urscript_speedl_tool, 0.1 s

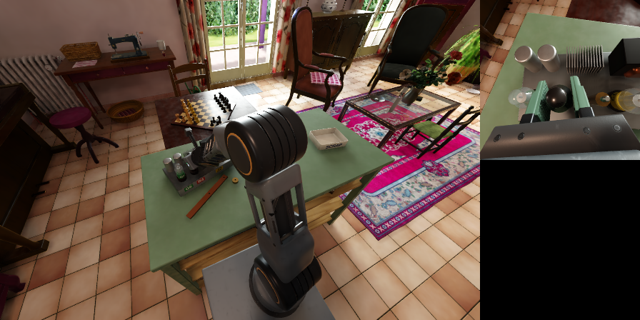R -208 527 506, -58 64 51, 66 0 75, 32. Base. Camera 652, 0 72 69, 100 0 0

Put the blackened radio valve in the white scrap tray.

speedl(in_tool([0.098, -0.008, -0.087, 0.00, 0.00, 0.00]), a=5)
rq_move(255)
set_base([0.000, 0.000, 0.00])
